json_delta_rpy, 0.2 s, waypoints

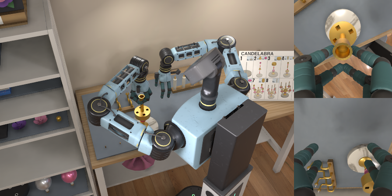R 461 -139 179, 4 9 -100, -91 42 0, 88, tips 19 -52 131, 19 52 132, -19 51 131, -19 -52 132. L 413 53 253, 0 0 -100, -79 -62 0, 23, tips 18 19 129, 19 -20 130, -19 -5 126, -19 5 125. Base. Camera -455 731 1285, 57 -47 -68, -66 -76 -3

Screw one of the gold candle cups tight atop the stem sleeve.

{"right": {"position": {"x": 0.2, "y": -0.2, "z": -0.3}, "thumb": {"thumb_x": 0.0, "thumb_y": 0.2, "thumb_z": 0.0}, "index": {"index_x": 0.0, "index_y": 0.5, "index_z": -0.2}, "middle": {"middle_x": 0.0, "middle_y": 0.1, "middle_z": -0.1}, "ring": {"ring_x": 0.0, "ring_y": -0.1, "ring_z": 0.0}}, "left": {"position": {"x": 11.7, "y": 3.5, "z": -0.5}, "rotation": {"roll": -0.1, "pitch": 0.0, "yaw": -33.7}, "grip": 0.07, "thumb": {"thumb_x": 0.2, "thumb_y": -24.5, "thumb_z": -11.0}, "index": {"index_x": 0.0, "index_y": 38.3, "index_z": -22.2}, "middle": {"middle_x": 0.0, "middle_y": 20.7, "middle_z": -13.8}, "ring": {"ring_x": 0.0, "ring_y": -20.8, "ring_z": -13.8}}, "base": {"forward": 0.1, "left": -0.2, "turn_left": 0.0}}
